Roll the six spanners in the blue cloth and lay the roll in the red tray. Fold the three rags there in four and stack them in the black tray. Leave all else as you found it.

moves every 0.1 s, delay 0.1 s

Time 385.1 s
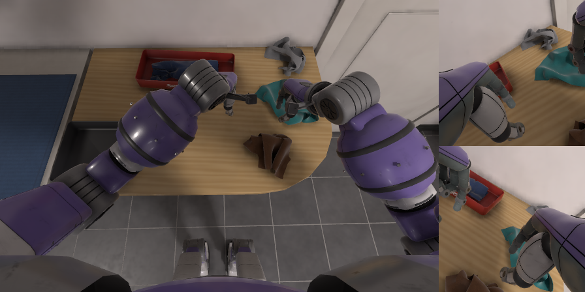C566 R543622328486599498496501600014t515526624i515567625m506543574r490540566e588589244 L510623335516599497487499401014t515474624i516434625m506457574r490460566e438594271 E500566

R528515460t500500501i500501500m500500501r500500501 L526514463
R528515461500501499500m500500501r500500501 L526514464
R529516461499501499500t499496501i499505501r500500501 L526515464
R528515463499501500500 L525515465
R523513470 L521513472e510504485
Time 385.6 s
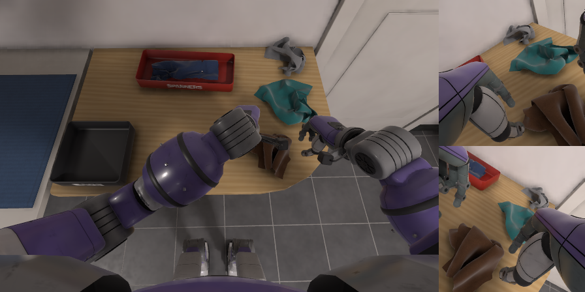C566 R556629310486599498497501600015t515525625i515568625m506543574r490540566e598577220 L522630318516599496487499401015t515475624i516432625m506457575r490460566e446599259 E500566

R516510478500501500500 L515509480
R508505489 L507505490
R503502496
L501500500
hold
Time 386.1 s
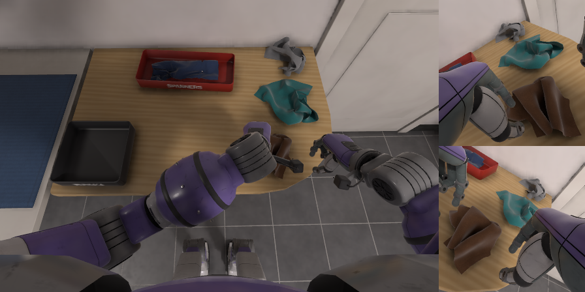C566 R561631304486599498498501600015t515525625i515568625m506543574r490540566e600572213 L526632312516599496487499401015t515475624i516432625m506457575r490460566e448599257 E500566

L500501500t500499500i500501500
L501507501500499499500t500497500i500503500m500500499
L502514501499498499500t500499500i500501500
L504523501499497499500t500496499i500503499
L505530502500497500500t499500500i499499500
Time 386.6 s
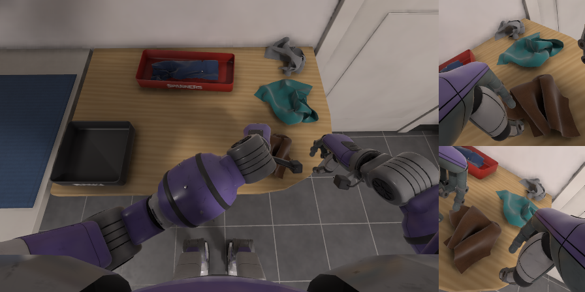C566 R561631304486599498498502600015t515525625i515568625m506543574r490540566e600572213 L527638313517598496489498401012t515472624i516434625m506457574r490460566e449600255 E500566

L505533502500498500500m500500501
L505531503t500502501
L505526502500499499500e505500502
L503518502
L502510501
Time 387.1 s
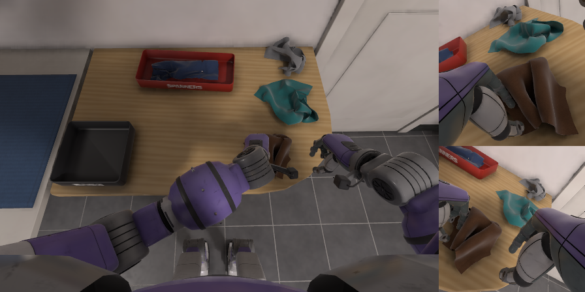C566 R561631304486599498498502600015t515525625i515568625m506543574r490540566e600572213 L529652314518598496492497400014t515473625i515433625m506457575r490460566e452600255 E500566

hold
L500500500
hold
Li500501500
hold
L500501500
L501503500
L501504500
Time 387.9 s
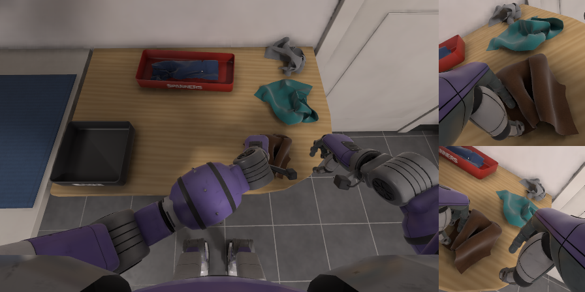C566 R561631304486599498498501600015t515525625i515568625m506543574r490540566e600572213 L530654314518598496492498400014t515473625i515433625m506457575r490460566e452600255 E500566

L501504500
hold
Li500499501
Li500498501
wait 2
L500504499t500496500i500502500
L500504500t500494500i500504500
L500503501t500494500i500504500
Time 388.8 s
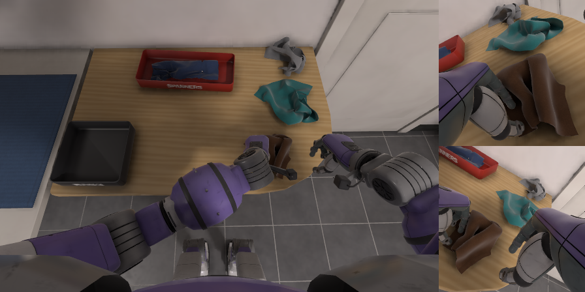C566 R561631304486599498498501600015t515525625i515568625m506543574r490540566e600572213 L530654315518598497492498400010t515471625i515436625m506457575r490460566e453600255 E500566

L500504501t501492498i501507498m500500499
L500504501t502480493i504520493m500500497r500500497
L499503501t503471487i505528487
L500502502t502477489m500500497r500500497
L500502503t502483492i502516492m500500497r500500497
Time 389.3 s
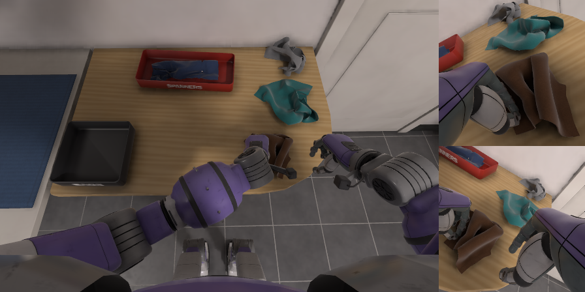C566 R561631304486599498498501600015t515525625i515568625m506543574r490540566e600572213 L530655315518598496492498400000t516458621i518449622m506457572r490460563e453599256 E500566

L500500500t499510503i498491503m500500503r500500503
Lt499512504
Lt499513504i498492503m500500502
Lt499511503i498494502m500500501
Lt499510502i498495502
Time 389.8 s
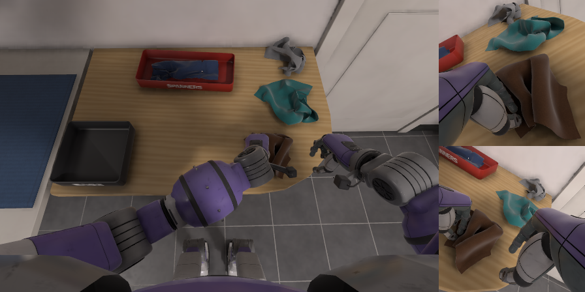C566 R561631304486599498498501600015t515525625i515568625m506543574r490540566e600572213 L530654316518598496491498400001t515465624i516442625m507457574r490460566e453599256 E500566

hold
Lt500501501i500499501
Lt500494500i501504500
L499502499t500493499i501505500
Lt500492499i501506500
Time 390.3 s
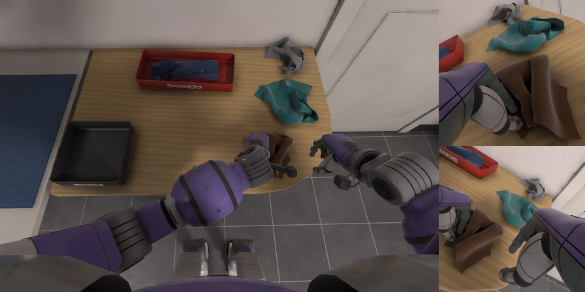C566 R561631304486599498498502600015t515525625i515568625m506543574r490540566e600572213 L530654316518598496491498400000t515464625i516445626m507457574r490460566e453599256 E500566

Lt499493499i500505499
Lt500495500i501506499
Lt500495500i501506499
Lt500495500
Lt500495499i500503499
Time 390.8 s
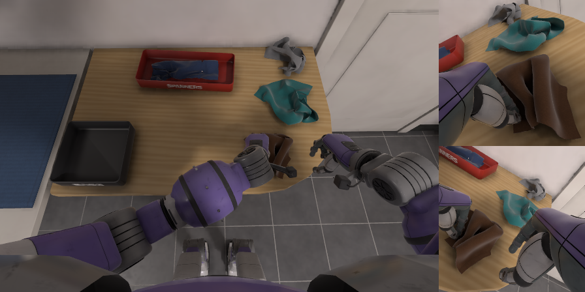C566 R561631304486599498498501600015t515525625i515568625m506543574r490540566e600572213 L530654316518598496491498400000t515459625i517448626m507457574r490460566e453599256 E500566

Lt501492497i501508497m500500499r500500499
Lt501485494i502515494m500500497r500500497
Lt502480492i503520492
Lt502478492i504519492m500500497r500500497
Lm500500497r500500497
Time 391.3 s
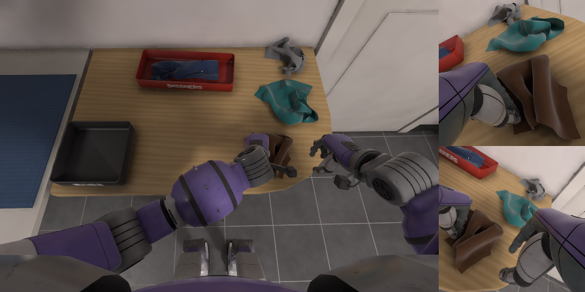C566 R561631304486599498498501600015t515525625i515568625m506543574r490540566e600572213 L530654316518598496491498400000t515459625i517451625m507457571r490460563e453599256 E500566

Lm500500497r500500497
Lt503477492m500500497r500500497
Lm500500497r500499497
Lm500500497r500499497
Lm500500497
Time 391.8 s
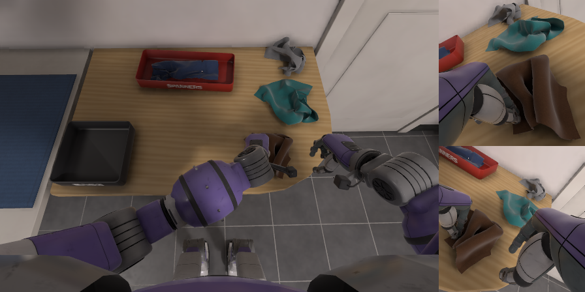C566 R561631304486599498498501600015t515525625i515568625m506543574r490540566e600572213 L530654316518598496491498400000t514459626i517450625m507457566r490459558e453599256 E500566

L499502500r500499498
Lt503477492i504520491m500499498
Lr500499499
Lm500499499r500499500
hold
hold
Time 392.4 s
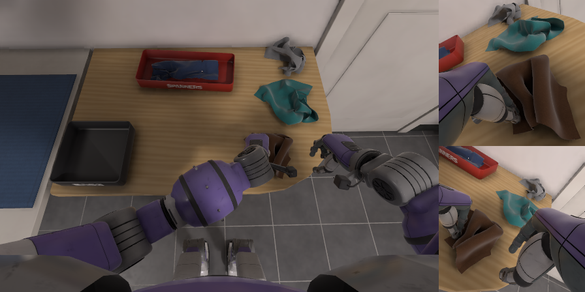C566 R561631304486599498498501600015t515525625i515568625m506543574r490540566e600572213 L530654316518598496491498400000t514458626i517450625m507455563r490457556e453599256 E500566

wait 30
L495495499
L490490497501500501500
L483488496501501501500
L477491496500502501500
L472494497500502500500
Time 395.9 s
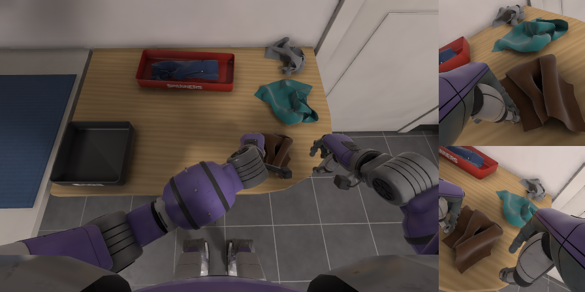C566 R561631304486599498498501600015t515525625i515568625m506543574r490540566e600572213 L522649314517599497490498401000t514458626i517450625m507455563r490457556e446600254 E500566

L470496497500503500500t501499498i500499500m500500502r500501502
L472498497500503500500t501500498m500501506r500502505
L480499499m500501507r500502506e478497500
L488500500t501495498i501506498
Lm500500501r500500501
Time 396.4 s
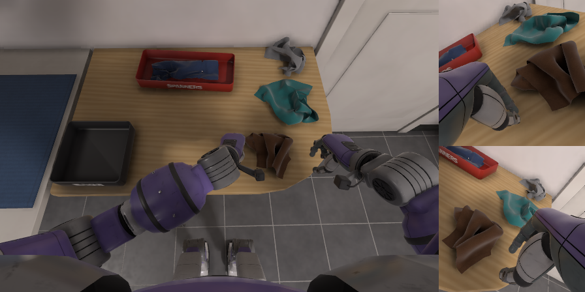C566 R561631304486599498498502600015t515525625i515568625m506543574r490540566e600572213 L511648313517598496487499401000t514459624i517448626m507456570r490459562e434599252 E500566

Lm500500499
Lr500500499
L502500500500501500500i501504499m500500499
L508500500500502501500r500500499
L516500499500504501500
L524500498501507501500
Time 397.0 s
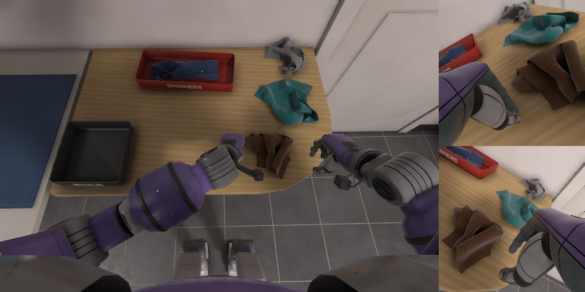C566 R561631304486599498498501600015t515525625i515568625m506543574r490540566e600572213 L514648313516599496484498401000t514459624i517448626m507456569r490459561e436599253 E500566

L529500498502508502500
L529501499501507502500
L525504499501506501500
L517510498t501496498
L512513499500502500500
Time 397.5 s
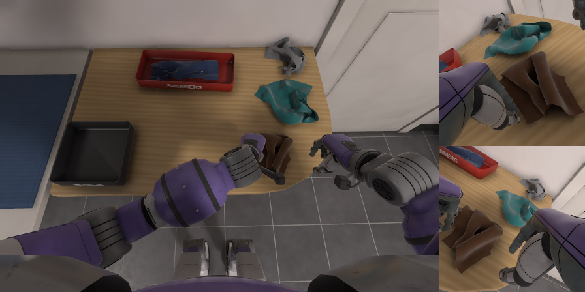C566 R561631304486599498498502600015t515525625i515568625m506543574r490540566e600572213 L527650312513599496473500404000t514459624i517448626m507456569r490459561e446599257 E500566

L506509499
hold
Li501503499
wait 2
L500501500
L500502500
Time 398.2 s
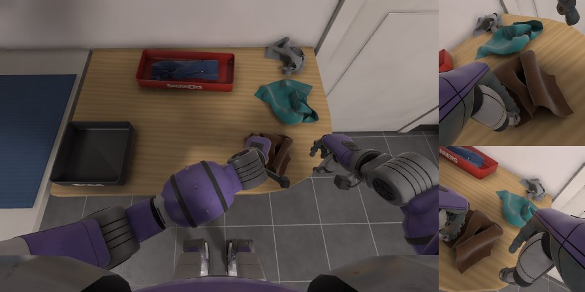C566 R561631304486599498498501600015t515525625i515568625m506543574r490540566e600572213 L529653312513599496472500404000t514459624i518448626m507456569r490459561e448599257 E500566

L500502500
L499502500
L498502500
L495503500
L492503500t501495499i501507498
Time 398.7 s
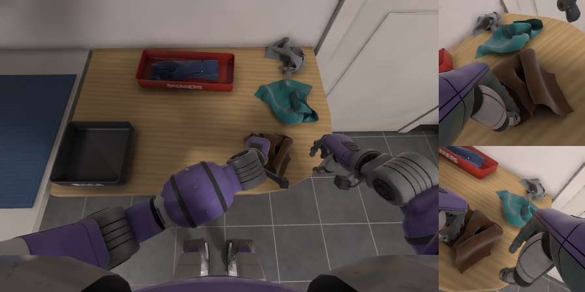C566 R561631304486599498498501600015t515525625i515568625m506543574r490540566e600572213 L528654312513599496472500404000t514459624i518448626m507456569r490459561e447599256 E500566

L489503499t501486497i501513495
L485503499t502479494i503519491m500500498r500499498
L483503498t502479493i503520490m500500497
L481503498t504479493m500500497r500499497
L481503498i504521491m500500497
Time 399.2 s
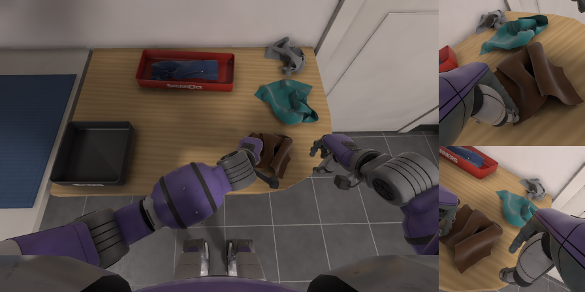C566 R561631304486599498498502600015t515525625i515568625m506543574r490540566e600572213 L521654312514599496472500404000t512456624i516448626m507456566r490458558e441599255 E500566

L481503499m500499498r500499498
L481503499i504523490m500499498
L481502499r500499499
L482502498t505480493
L482502498m500500499
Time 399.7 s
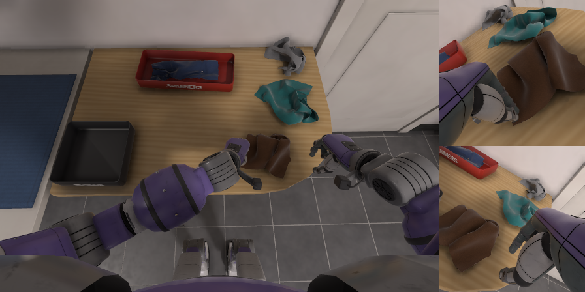C566 R561631304486599498498502600015t515525625i515568625m506543574r490540566e600572213 L512654311513599496472500404000t512455625i517448626m507455564r490457556e433598253 E500566

L482502498
L482502499
L482503499
L482502499
L482502498
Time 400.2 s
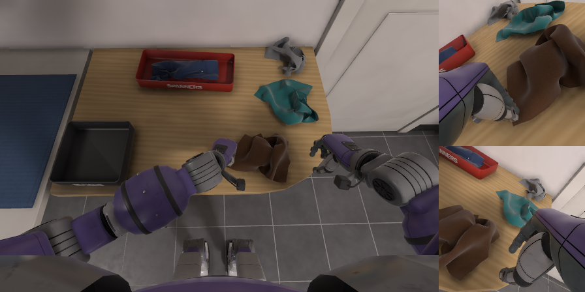C566 R561631304486599498498501600015t515525625i515568625m506543574r490540566e600572213 L503654311513599496472500404000t512455625i518448626m507455563r490457556e425597251 E500566

L481502498
L482502498
L482502499
L482502499
L485503499
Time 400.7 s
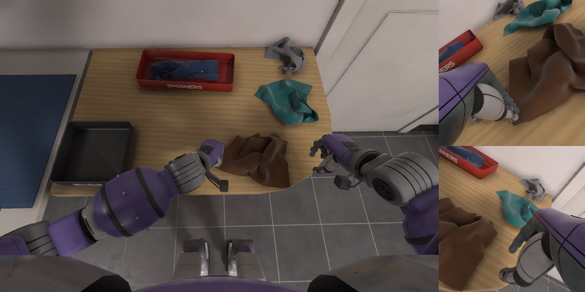C566 R561631304486599498498501600015t515525625i515568625m506543574r490540566e600572213 L494654310513599496472500404000t512455625i518448626m507455563r490457556e417594249 E500566

L489503499
L494502499
hold
hold
hold
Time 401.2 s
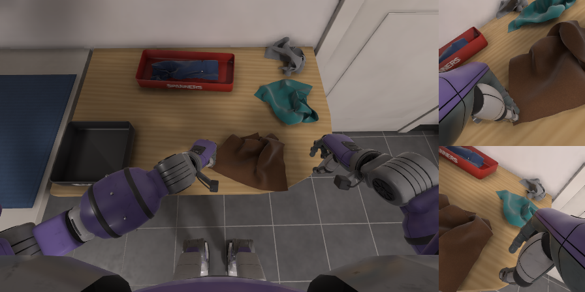C566 R561631304486599498498501600015t515525625i515568625m506543574r490540566e600572213 L491654310513599496472500404000t512455625i518448626m507455563r490457556e415593248 E500566

hold
R499500500
R495502500500496499500t500495500i500505500 L499498499t504485495i502518493m500501501r500501501
R490505501500492498500t500493500i500507500 L499493499t503503499i499500498m500501504r500502504
R485507501500488498500 L500487500t503519500i498482500m500502508r500501505
R483508501500485497500 L501485500501503501500t503523499i498478499m500501509r500502507
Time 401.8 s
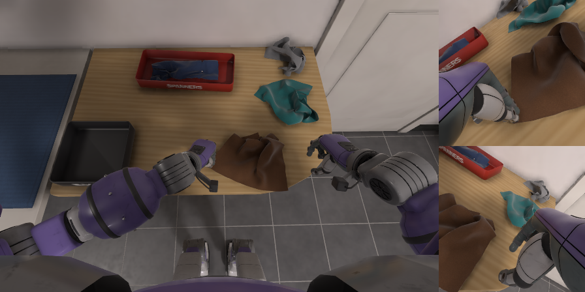C566 R558633304488599497491502600023t515520625i515574625m506543574r490540566e601573216 L491652310513599496472500404000t513458625i517447626m507456566r490458559e414592248 E500566

R483508501501484497500 L501487500501509502500t501521499i498481500m500501504r500501506
R484507501501486497500 L502491500501515503500m500500502r500501504
R486506501501487497500 L502493502502517503500m500500502
R486506500501487497500 L503493502502518504500i500499500
R487505500501488498500 L504494502502518504500
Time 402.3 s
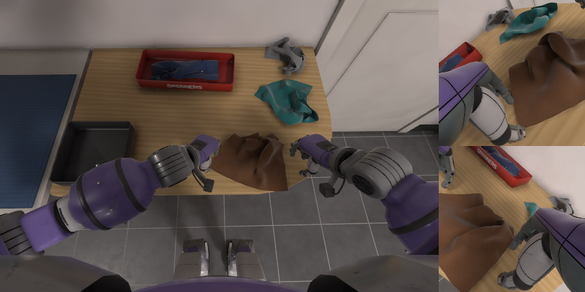C566 R550636304495600496465502594026t515518625i515575625m506543574r490540566e603573224 L492646310508600497452501412025t515481624i515425625m507457574r490460566e410589256 E500566

R488504500501488498500 L505494502501519503500
R490503501501488498500 L505496502501518503500
R491503501501488498500 L506497503501518503500e497489524
R494502500501490498500 L506499502501514503500e499491520
R496501500501492498500 L504499503501511502500
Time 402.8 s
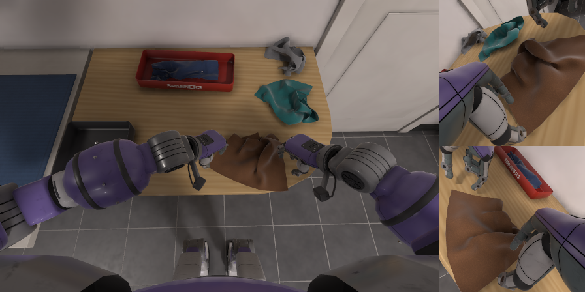C566 R544638305500600498444502583026t515518625i515575625m506543574r490540566e604573230 L494644312499600499425499434026t515482624i515425625m507457574r490460566e408584267 E500566

hold
hold
L500500499500500500500
hold
R500500499500499500500 L501500500500501500500
